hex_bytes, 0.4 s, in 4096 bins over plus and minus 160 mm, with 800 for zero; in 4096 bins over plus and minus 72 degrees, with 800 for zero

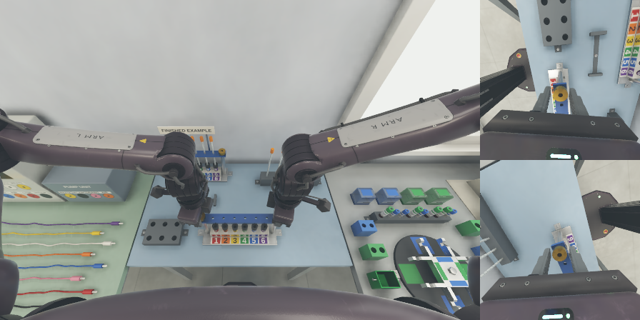R 120 569 224, 1 100 0, -26 1 -97, 37. L -121 572 224, 0 100 0, 17 0 98, 37. Base. Head 0 52. Camera 1585, 0 79 61, 100 0 0

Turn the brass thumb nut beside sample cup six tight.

7FD8018048047FB2ECA998058007FA7FD7FF2EEAAC800800800800800
